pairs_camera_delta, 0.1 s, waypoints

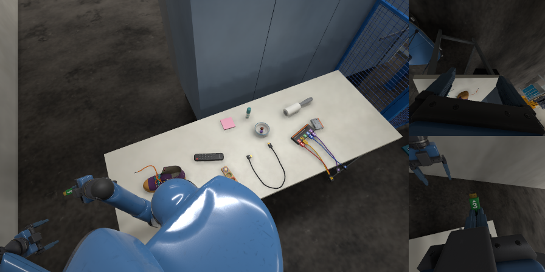R -515 215 931, -75 15 64, -27 -96 -8, 6. L -687 428 1019, 19 1 98, -51 -85 11, 94. Base. Camera 1250, -4 -49 -87

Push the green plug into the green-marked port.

R: position x=+3 y=+13 z=-14 rotation rx=+1.5 ry=-0.7 rz=-1.3 grip=-6 | L: position x=+0 y=+0 z=+0 rotation rx=+0.1 ry=-0.1 rz=+0.0 | base forward=+0 left=+0 turn_left=+0.0
